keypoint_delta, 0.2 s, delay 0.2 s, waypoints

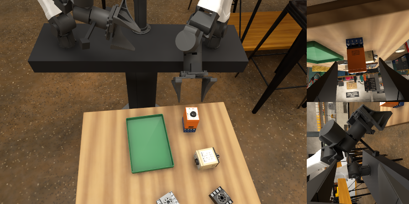R -47 436 546, 96 26 -13, -26 96 7, 75. L 144 588 435, 5 65 -76, 100 -3 4, 75. Camera 658, 2 81 58, 100 -3 0

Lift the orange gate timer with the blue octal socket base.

R500500500 L496506482500501500500501500
